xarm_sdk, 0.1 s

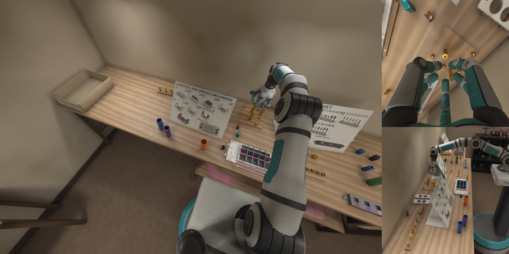R 780 22 982, -1 0 -100, 94 -35 -1, 34, tips 0 -24 146, 24 -8 146, 15 20 146, -14 20 147, -24 -7 146. Base. Camera 11 213 1676, 51 20 -83, 36 -93 0
arm.set_servo_cartesian([779.8, 21.8, 982.2, -179.4, 0.1, 69.7])
arm.set_gripper_position(180)
arm.move_thumb(0.0, -24.5, 146.1)
arm.move_index(23.6, -7.9, 146.4)
arm.move_middle(15.2, 19.7, 146.3)
arm.move_ring(-14.3, 20.5, 146.7)
arm.move_little(-23.7, -7.4, 146.5)
base.move(0.0, 0.0, 0.0)

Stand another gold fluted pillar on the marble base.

arm.set_servo_cartesian([784.1, 24.3, 970.0, -179.8, -0.1, 73.3])
arm.set_gripper_position(182)
arm.move_thumb(0.0, -24.6, 146.3)
arm.move_index(23.4, -8.6, 146.5)
arm.move_middle(16.0, 20.1, 146.3)
arm.move_ring(-14.0, 20.3, 146.5)
arm.move_little(-23.7, -7.4, 146.4)
